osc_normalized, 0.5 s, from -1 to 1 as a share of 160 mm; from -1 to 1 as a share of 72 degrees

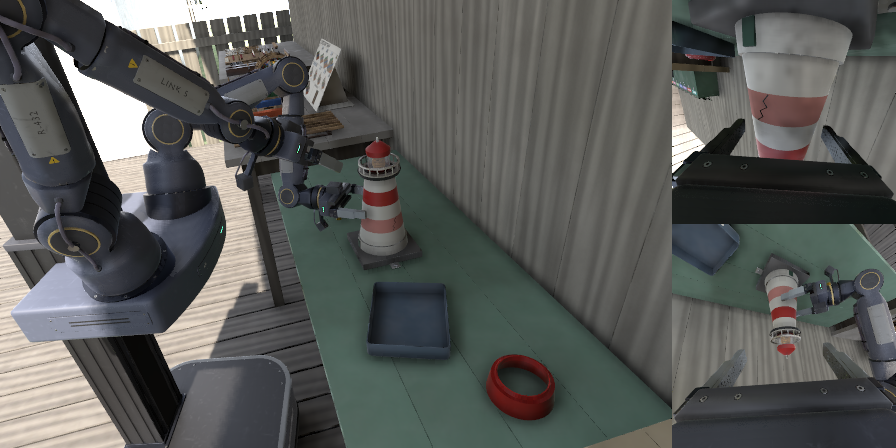R 426 7 334, 53 58 -61, -74 67 0, 110. L 536 171 136, 92 -39 0, 39 92 0, 110. Base. Camera 504 -783 661, -5 85 -52, 99 0 -10

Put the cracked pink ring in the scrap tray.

[0.002, -0.002, -0.001, 0.000, 0.000, 0.000, -1.00, 0.202, -0.086, -0.003, 0.000, 0.000, 0.000, -1.00, 0.000, 0.000, 0.000]
